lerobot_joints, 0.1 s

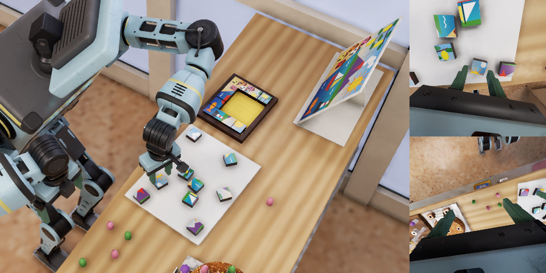R joints 152 58 -91 127 -59 101 -109, 357 -244 223, 0 0 -100, 0 100 0, 110. L joints 134 20 -105 107 -79 77 64, 444 45 52, -1 0 -100, -33 -95 0, 43. Torso joints 379. Base. Camera 1023 -700 1579, -29 50 -81, 82 57 5
{"right_j1.pos": 152.3, "right_j2.pos": 58.2, "right_j3.pos": -91.1, "right_j4.pos": 126.9, "right_j5.pos": -59.3, "right_j6.pos": 100.7, "right_j7.pos": -108.5, "right_grip.pos": 100, "left_j1.pos": 134.0, "left_j2.pos": 20.1, "left_j3.pos": -105.1, "left_j4.pos": 106.9, "left_j5.pos": -78.6, "left_j6.pos": 77.0, "left_j7.pos": 64.4, "left_grip.pos": 39, "t1.pos": 378.9, "forward.pos": 0.0, "left.pos": 0.0, "turn_left.pos": 0.0}

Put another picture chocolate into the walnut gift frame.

{"right_j1.pos": 152.3, "right_j2.pos": 58.2, "right_j3.pos": -91.1, "right_j4.pos": 126.9, "right_j5.pos": -59.3, "right_j6.pos": 100.7, "right_j7.pos": -108.5, "right_grip.pos": 100, "left_j1.pos": 133.7, "left_j2.pos": 20.1, "left_j3.pos": -105.2, "left_j4.pos": 107.1, "left_j5.pos": -79.2, "left_j6.pos": 76.5, "left_j7.pos": 64.4, "left_grip.pos": 39, "t1.pos": 378.9, "forward.pos": 0.0, "left.pos": 0.1, "turn_left.pos": 0.0}
